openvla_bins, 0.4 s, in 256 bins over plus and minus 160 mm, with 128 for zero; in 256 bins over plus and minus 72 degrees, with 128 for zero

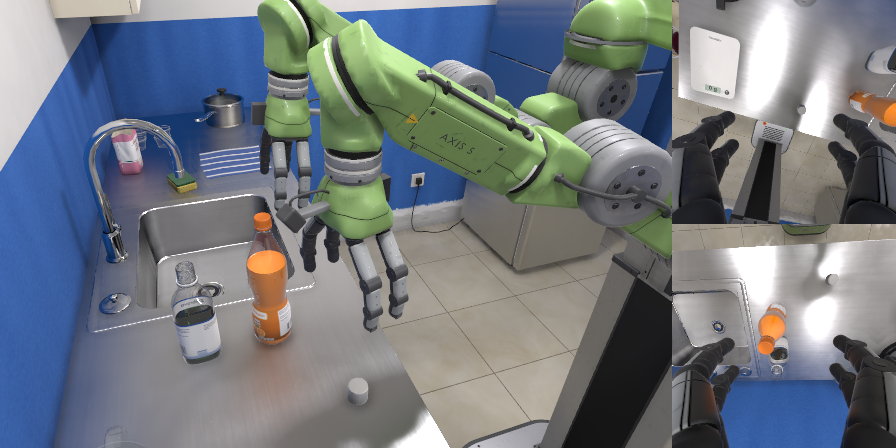R -88 -67 774, -11 85 52, 30 53 -79, 111, tips 18 -63 147, 18 64 147, -18 64 147, -18 -63 147. L 17 73 572, 0 84 54, -57 -44 69, 110, tips 18 63 147, 18 -63 147, -18 -63 147, -18 63 147. Camera 1634, 0 -84 -54

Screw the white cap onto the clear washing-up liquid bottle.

133 136 140 124 117 153 214 128 128 128 128 127 127 128 127 127 128 129 127 119 154 178 128 68 90 174 128 122 128 128 139 128 128 139 128 128 117 128
